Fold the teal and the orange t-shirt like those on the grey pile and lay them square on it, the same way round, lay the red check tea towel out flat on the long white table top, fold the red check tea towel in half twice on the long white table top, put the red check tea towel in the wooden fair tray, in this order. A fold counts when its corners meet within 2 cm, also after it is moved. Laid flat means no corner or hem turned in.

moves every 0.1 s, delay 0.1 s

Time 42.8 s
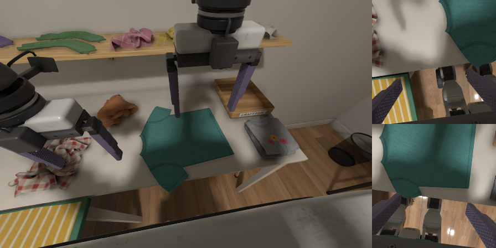C551 R509556303500600500599500515128e583499297 L437576280500600500599500515128e370519247 E491551

R504513518502500500492 L507508524502500500492
R506518524502499501500 L510510531503499501500
R506519525502499501486 L510511534504499501486
R507520526502499500500 L511512536504499501500
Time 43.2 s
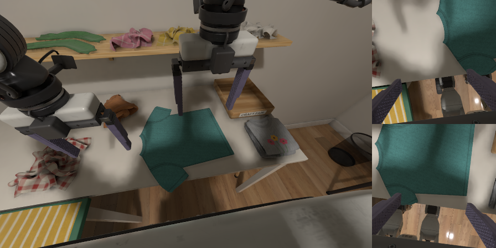C551 R511562311499600502599500516120e584502298 L440579290499600503599500516118e373520253 E491551

R507521529503499500493 L511513539504499501493
R507523531504500501500 L512513542505500501500e517500522
R508524532504500501493 L513514543505500500493
R508524532504499501500e504511502 L513514545505499500500
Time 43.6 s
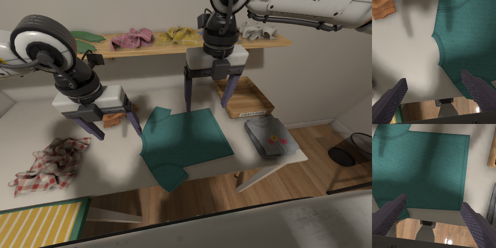C551 R514571324499600506599500517100e587509300 L445585307498600509599501517100e380521263 E491551

R508525533504499501492 L513516546506499501492
R508525533504499501500 L513516546506499501500
R508526533504499501492 L513515545506499501492
R508525533505499501500 L513515545507499501500
